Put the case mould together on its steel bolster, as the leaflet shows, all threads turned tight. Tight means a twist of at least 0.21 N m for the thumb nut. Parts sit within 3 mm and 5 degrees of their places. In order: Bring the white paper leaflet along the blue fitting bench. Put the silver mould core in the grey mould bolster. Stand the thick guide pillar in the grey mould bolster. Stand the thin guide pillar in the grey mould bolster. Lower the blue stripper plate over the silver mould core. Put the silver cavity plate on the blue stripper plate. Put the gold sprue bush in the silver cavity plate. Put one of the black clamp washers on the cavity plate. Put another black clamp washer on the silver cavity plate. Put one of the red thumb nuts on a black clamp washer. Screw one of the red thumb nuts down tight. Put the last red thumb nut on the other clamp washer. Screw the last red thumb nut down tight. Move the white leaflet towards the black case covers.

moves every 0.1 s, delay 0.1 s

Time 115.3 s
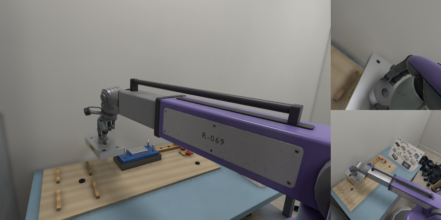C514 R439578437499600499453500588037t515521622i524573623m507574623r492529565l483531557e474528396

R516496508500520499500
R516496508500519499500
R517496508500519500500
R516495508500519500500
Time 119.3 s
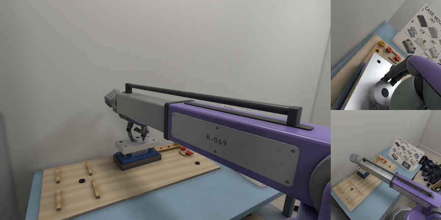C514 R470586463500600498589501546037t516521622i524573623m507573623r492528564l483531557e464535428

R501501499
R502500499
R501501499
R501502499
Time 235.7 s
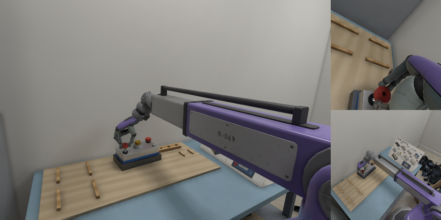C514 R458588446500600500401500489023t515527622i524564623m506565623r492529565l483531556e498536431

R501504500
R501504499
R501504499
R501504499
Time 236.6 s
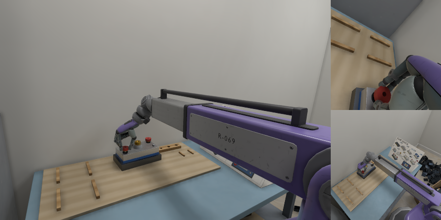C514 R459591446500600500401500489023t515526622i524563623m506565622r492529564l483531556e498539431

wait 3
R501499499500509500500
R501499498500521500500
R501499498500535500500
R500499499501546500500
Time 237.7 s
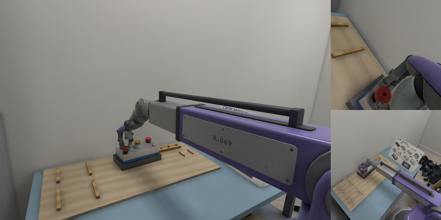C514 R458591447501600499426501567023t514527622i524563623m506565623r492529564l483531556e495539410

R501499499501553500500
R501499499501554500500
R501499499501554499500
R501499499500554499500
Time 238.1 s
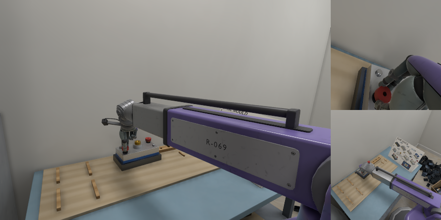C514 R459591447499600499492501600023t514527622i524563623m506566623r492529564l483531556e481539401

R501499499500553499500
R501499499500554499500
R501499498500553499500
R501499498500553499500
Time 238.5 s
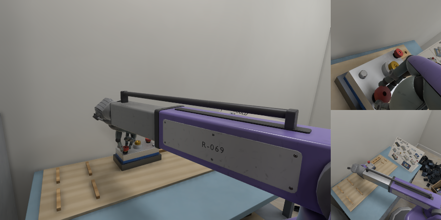C514 R459591447499600500564501577023t514527622i524564623m506566623r492529564l483531556e462539405

R501499498499554499500
R501499499499550500500
R501499499499532500500
R500499499499512500500
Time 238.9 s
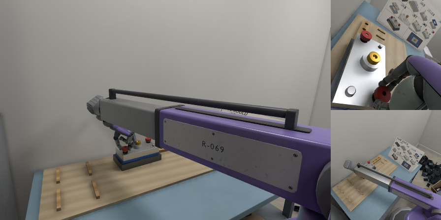C514 R459591447500600501599500512023t515528622i524564623m506566623r492529564l483531556e450540421

hold
hold
R501499499500500500500
hold
hold
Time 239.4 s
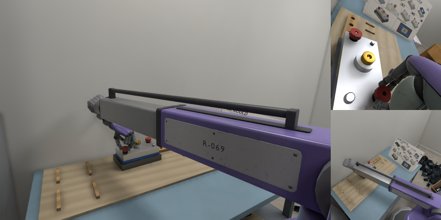C514 R459591447500600501600500502023t515528622i524564623m506566623r492529564l483531556e449540424

hold
R501499499500500500500
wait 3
Rt502519494m500490497
R501499499499499501500t501509498i499494499m500495499r500500499
R500499498499497501500t500499500i500501500m500501500r500500499
R500499498499495500500r499500500
R500499499500492500500r499500500
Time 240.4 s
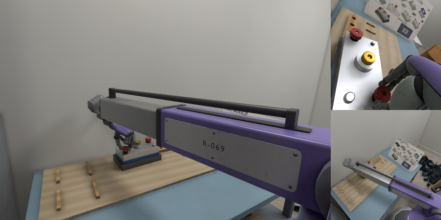C514 R459591447500600500600500504024t516527622i524565623m506566623r492529564l483531556e449540424

R501499499500484500500t499499500i499500500m500501500r500500499
R501499499500474500500t499498500i500501500m500501500r500500499
R501499499500462500500t499495500i500507500m500505500r500500501l500500502
R501499499501451501500t499494500i500512500m500505500r500501506l500500506
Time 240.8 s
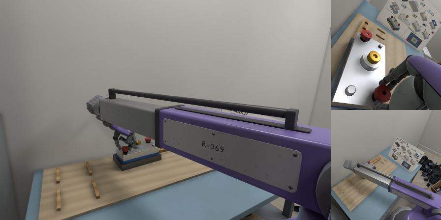C514 R459591447500600499597500526028t516525622i524567624m506568623r492529565l483531556e451540418

R501499499501445501500t500497500i500507499l499500509
R502498499501444500500t500501500i500501499l499500505
R502498499501444500500t500502500i500497499r499501503l500500506
R502498499501445501500t500501500r499501503l500500505
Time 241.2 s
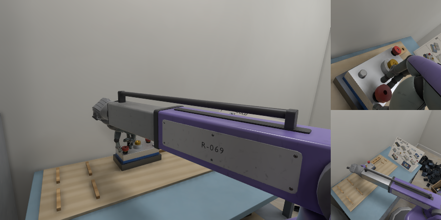C514 R459591447501600499553501585039t515521622i524576623m506573623r492529571l482531563e465539404

R502499499501444501500r499501503
R502499499501445501500i500499500r500501503l500501503
R502498500500445501500r500501503l500501502
R503498500500444502500l501501502
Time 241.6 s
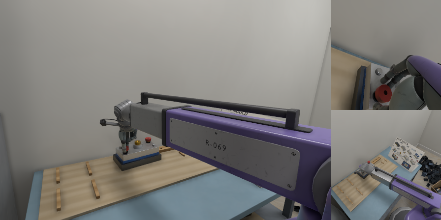C514 R458592446501600499477501597036t515522622i524573623m506573623r491531575l482531568e484539401

R503498501500445502500l500501502
R502499501500445502500r500500501
R501499501500444501500
R502498500499443501500
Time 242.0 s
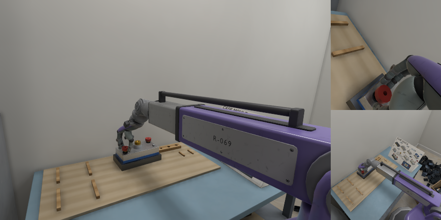C514 R459591446502600500414501552036t515522622i524573623m506573623r491532578l482532570e497539414

R502498500499444501500
R502498501499445501500
R502499501499445501500
R501499500498444500500
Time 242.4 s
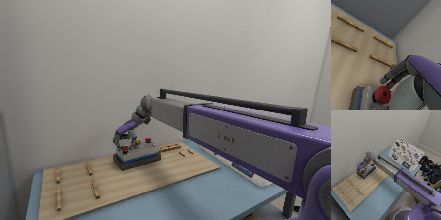C514 R459591446501600501403501474036t515522622i524573623m506573623r492531578l481532570e496539434

R501499500498444500500
R501498500499448500500
R502498500499467500500
R502498500499487499500
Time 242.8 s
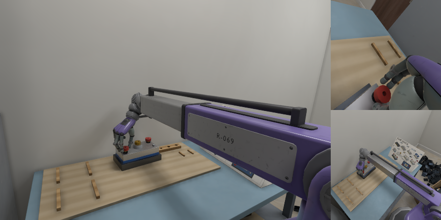C514 R459592446499600501450500413036t515522622i524573623m506573623r492531578l481532570e482540450

R502498500
hold
hold
R501499499500501500500t500504500i500498500m501496500
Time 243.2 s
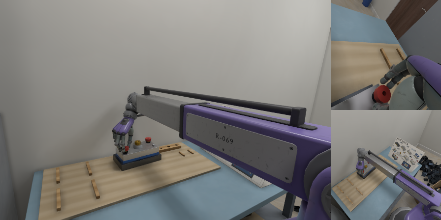C514 R459591447500600500460500408036t515522622i524573623m506573623r492531578l481532570e479540452

R501499499500503500500t500505500i500497500m501494500
R501498499500504500500t500505500i500497500m500494500
R502498499500504500500t500499500i500497500m500494500
R502499499500503500500t500499500i500497501m500494500
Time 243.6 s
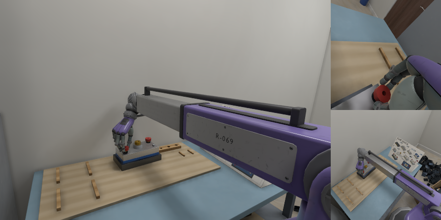C514 R459591447500600500457500410030t515525622i524570623m507568623r492531578l481532570e480540452

R501499499500504500500i500497501m500497500
R501499500500508500500i500495500m500500499
R502499500500515501500i500493499
R502499499501531501500i500492498
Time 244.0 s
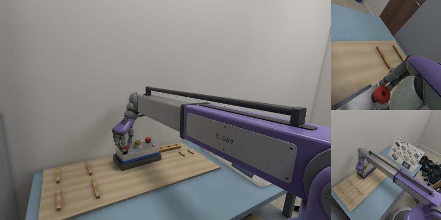C514 R459591446501600500451500413028t514523622i524567623m507566624r492531578l481532570e482540451

R502499499501547500500t501507498i499495499m500495499r500500499l501500500
R502498499500555500500t502515496i498493499m499491498r500499496l501500497
R501498500500557501500t502521493i497489498m499487496l502499496
R501499500501557501500t502521493i498488497m499487495r500499496
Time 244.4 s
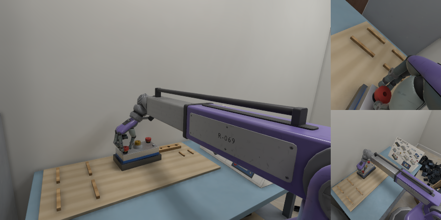C514 R459592446501600500411501455024t515526622i524563623m506566623r492531577l482532569e493540440

R501499500501557500500r500499496l502500496
R502498500501557500500r500499496l501499496
R502498500502557500500r500499496l501499496
R502499499502557500500r500499496l501499496
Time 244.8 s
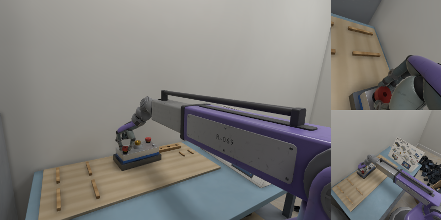C514 R458592446501600498406501535022t515527622i524562623m506565623r492530573l483531564e498539419

R502499499501557500500t501519494r500499496l501500496
R502498499501557500500r500499496
R502498498501557499500r500499496l500500498
R502499498501557499500r500500496l500500498
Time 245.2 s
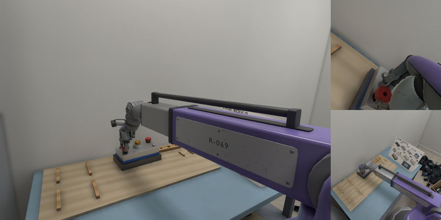C514 R459592447499600498462501592022t515527621i525563623m506566623r492529568l484530559e489539403

R502499499501557498500
R502498499501557498500
R502498498500557499500t501518494i497487497m500486494r500500497
R502499498500558499500
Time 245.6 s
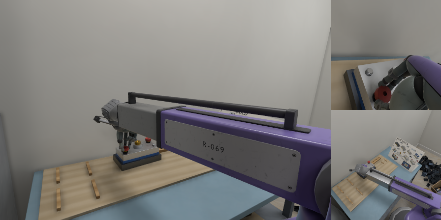C514 R459592447499600500541501591022t515528622i525563623m506566623r492529565l483530557e469540402

R501499498499558499500
R501498498499557499500
R501498498499553499500
R500498498499534499500
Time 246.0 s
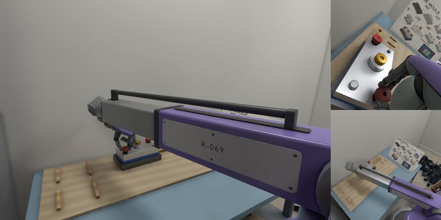C514 R459592447499600501595501531022t515527622i524563623m507565623r492528564l483530556e452540416

R500498498498513499500
hold
hold
R501499499500500500500
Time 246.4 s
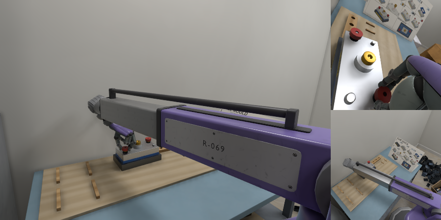C514 R459592447500600500600500502022t515527622i524562623m507565623r492528564l483530556e449540424

hold
Ri498489497m499487495
hold
R501499499500500500500
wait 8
R500498499500499500500t501511497i499495499m499493498r500500499
R499498498499497500500t500501500i500499500m500499500r500500499
R499498498499495500500t500499500i500501500m500501500r499500500
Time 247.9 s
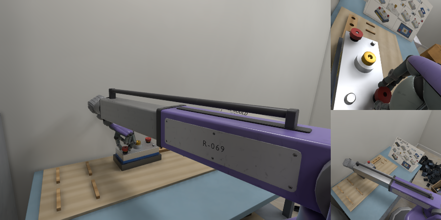C514 R459592447500600500600500502023t514526622i524562623m506566623r492528564l483530556e449540424

R500498498500492500500r499500500
R500499498500484500500t499499500i499500500m500500499r500500499
R500499499500474500500t499498500m500500499r500500499
R500499499500461501500t499495500i499503500m500504500
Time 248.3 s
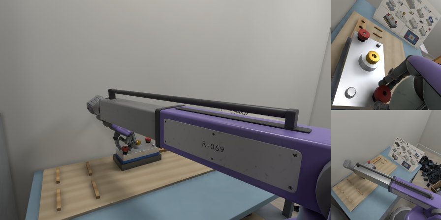C514 R459592447500600499598500520027t515525622i524566623m507568623r492528565l483530556e450540421

R501499499501451501500t500494500i500509500m500507500r500500503l500499504
R501498499501445501500t501497500i500511499m500507500r499502509l500500508
R501498499501444500500t501500500i500508499m500503500l500500507
R502498499501444500500t501502500i500500499m500499500r500501505l499502509
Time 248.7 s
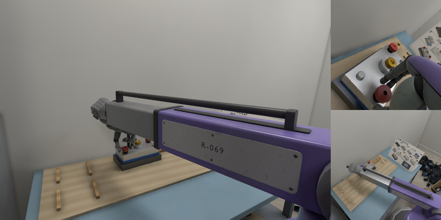C514 R458592447500600499562501579040t515520622i524575624m507574623r492529571l483530562e460540407

R502499499501444501500t500502500r500501503
R502499499501444501500m500499500r500501503
R502498499501444501500r500501503
R502498499500444501500l500501502
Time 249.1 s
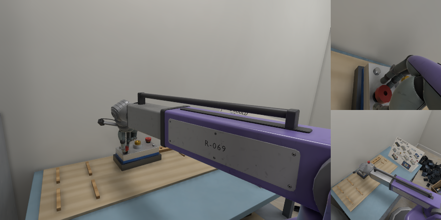C514 R459592447501600499486501599037t515522622i524574623m507573623r492531576l482531568e479540401

R503498500500445502500l500501502
R503498501500444502500
R502498501500444502500
R502499501500444502500
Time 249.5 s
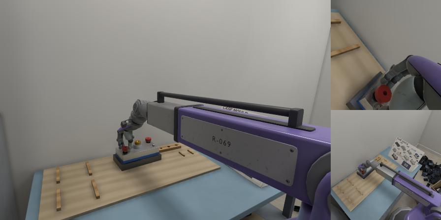C514 R459592446502600500420502559036t515522622i524573623m506573623r492531578l481532570e495539410

R502499500500444502500
R502498500499445501500l501500501
R501498500499445501500
R501499501499444500500
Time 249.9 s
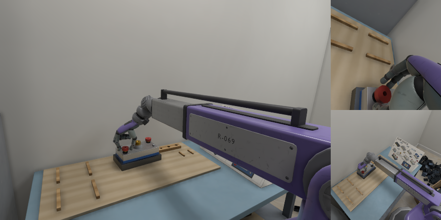C514 R459592446501600501401501484036t515522622i524573623m506573623r492531578l482532570e498540429

R501499500499444500500r499500500
R501498500499444500500
R501498500499448500500
R502498500499467499500
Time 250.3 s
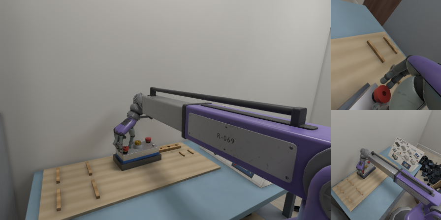C514 R459592447499600501443501418036t515522622i524573623m507573623r491531578l482532571e486540447

R502498500499487499500
hold
hold
hold
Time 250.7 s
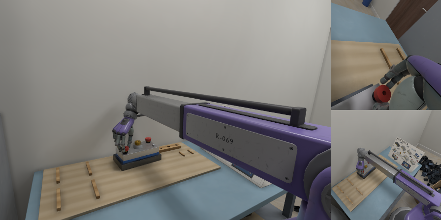C514 R459591447500600500460500408036t515522622i524573623m507573623r491531578l482532571e480540452

R501499499500501500500t500503500i500497500m500496500
R501499499500503500500t500505500i500496500m500494500
R501499499500504500500i500496500
R502498499500504500500t500504500i500496500m500494500
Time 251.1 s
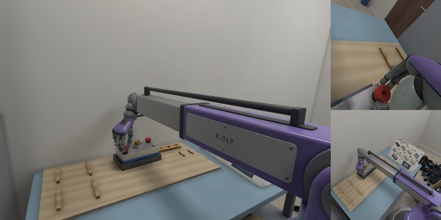C514 R459592447500600500458500409030t515525622i524570623m506569623r491531578l482532571e480540452

R501498499500503500500t500499500i500496500m500494500
R501499499500504500500i500496500m500499500
R501499499500508500500i500496500
R502499500500515501500i500495500
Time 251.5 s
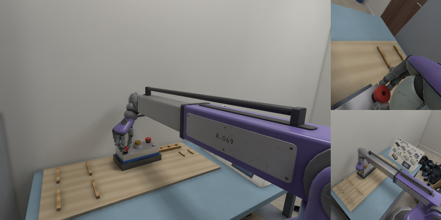C514 R459592447501600500452500412028t514524622i524566623m507566624r491531578l482532571e481540451

R502499500500531501500t501507498i499498499m500494498l501500500
R502499500500546500500t502513497i499495499m499491497r500499496l501500497
R502499500501555500500t502518495i498492498m499488496l502499496
R501499499501557500500t502519494i498490497m499487495r500499496
